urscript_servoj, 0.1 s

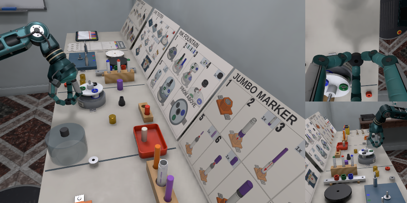R joints -14 -3 107 -33 -80 -124, 402 21 913, 0 0 -100, -74 67 0, 23, tips 0 -20 151, 17 10 151, -17 10 151. Torso joints 825. Camera 447 -706 1361, 31 78 -55, 94 -34 4
servoj([-0.2489, -0.0572, 1.8626, -0.5763, -1.4037, -2.1721])
rq_move(216)
set_thumb([0.000, -0.020, 0.151])
set_index([0.017, 0.010, 0.151])
set_middle([-0.017, 0.010, 0.151])
set_torso([0.825])

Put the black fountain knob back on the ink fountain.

servoj([-0.2665, -0.0040, 1.8851, -0.4881, -1.3744, -2.3725])
rq_move(242)
set_thumb([0.000, 0.003, 0.138])
set_index([-0.012, -0.006, 0.131])
set_middle([0.012, -0.008, 0.130])
